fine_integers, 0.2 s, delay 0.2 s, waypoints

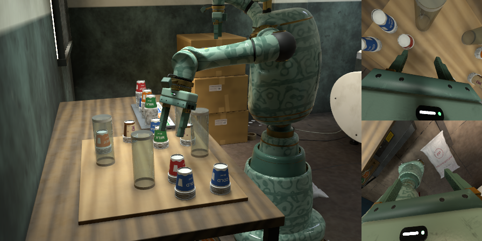R 350 -263 327, 0 0 -100, 0 -100 0, 110. L 324 722 145, 17 30 -94, 86 -50 -1, 69. Base. Camera 22 1720 519, 25 -92 -31, -97 -26 -2
34955,-26338,32675,-31413,-9,17,11000,32365,72239,14464,-25407,-14566,-4464,6865,0,0,0

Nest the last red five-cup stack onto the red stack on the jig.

34978,-26348,32669,-31418,-9,16,11000,29121,78084,12099,-23788,-16574,-4257,6932,-14,-40,0
